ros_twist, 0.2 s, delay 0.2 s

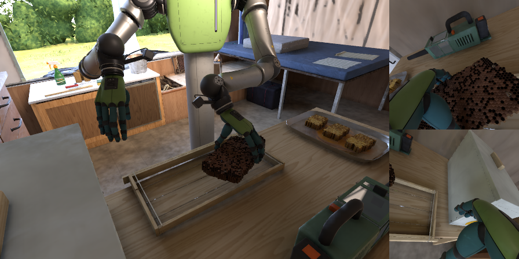R 570 -289 940, 0 0 -100, 100 0 0, 96, tips 15 -12 123, 21 106 124, 4 106 125, -13 107 122, -28 104 102. L 601 29 820, 13 -6 -99, -67 -74 -4, 96, tips 16 22 118, 21 -113 120, 4 -114 120, -13 -114 117, -28 -107 101. Camera 1136 -144 1233, -86 8 -50, 12 99 -5

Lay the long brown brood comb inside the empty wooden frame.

right_twist: {linear: {x: 0.000, y: 0.000, z: 0.000}, angular: {x: 0.00, y: 0.00, z: 0.00}}
right_gripper: {position: 0.096}
right_thumb: {thumb_x: 0.000, thumb_y: 0.000, thumb_z: 0.000}
right_index: {index_x: 0.000, index_y: 0.000, index_z: 0.000}
right_middle: {middle_x: 0.000, middle_y: 0.000, middle_z: 0.000}
right_ring: {ring_x: 0.000, ring_y: 0.000, ring_z: 0.000}
right_little: {little_x: 0.000, little_y: 0.000, little_z: 0.000}
left_twist: {linear: {x: -0.014, y: -0.148, z: -0.020}, angular: {x: 0.02, y: 0.02, z: -0.66}}
left_gripper: {position: 0.096}
left_thumb: {thumb_x: 0.000, thumb_y: 0.000, thumb_z: 0.000}
left_index: {index_x: 0.000, index_y: 0.000, index_z: 0.000}
left_middle: {middle_x: 0.000, middle_y: 0.000, middle_z: 0.000}
left_ring: {ring_x: 0.000, ring_y: 0.000, ring_z: 0.000}
left_little: {little_x: 0.000, little_y: 0.000, little_z: 0.000}
